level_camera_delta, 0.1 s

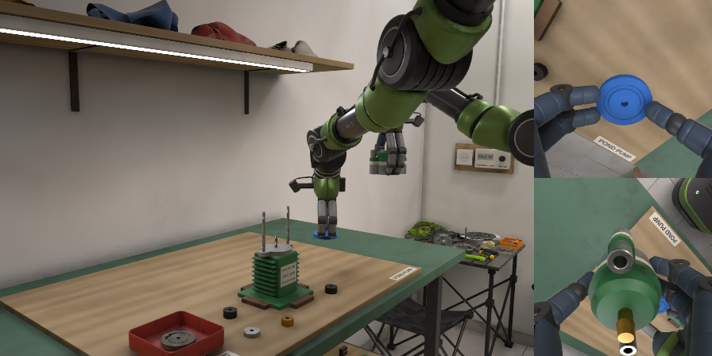R 300 118 1173, 0 100 0, 14 0 -99, 49, tips 0 -33 145, 12 33 146, -12 33 147. L 135 264 1068, 0 100 3, 6 -3 100, 40, tips 0 29 129, 12 -28 131, -12 -28 131. Base. Camera 366, 0 12 99, 100 0 0

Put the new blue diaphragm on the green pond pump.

R500499500500500500485t500521494i500481495m500484496 L500465498500500500485t500492497i500506497m500506498 B500500500
